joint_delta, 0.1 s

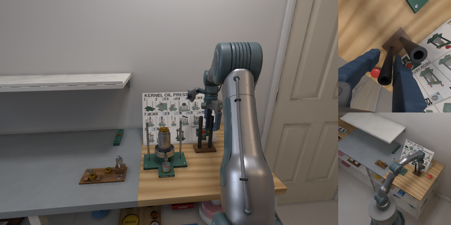R joints 10 31 80 0 69 50, 632 -109 131, 0 -1 -100, 86 51 0, 36. Torso joints 71. Base. Camera -180 167 515, 93 -8 -35, -9 -100 -1

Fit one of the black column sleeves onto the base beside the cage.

R501498506500496499500 B500500500
